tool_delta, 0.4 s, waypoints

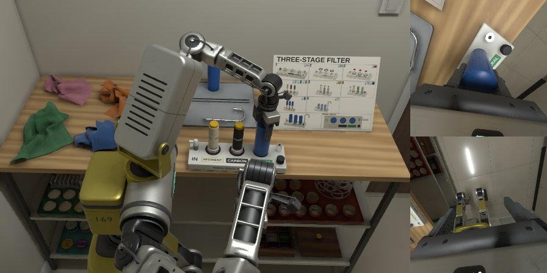R 121 825 531, 0 100 0, -1 0 -100, 110. L 221 953 1021, 0 100 0, 30 0 -95, 55. Base. Camera 1938, 1 69 72, 100 -1 0

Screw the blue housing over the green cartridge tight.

R500500500 L500501500501501604495 B500500500
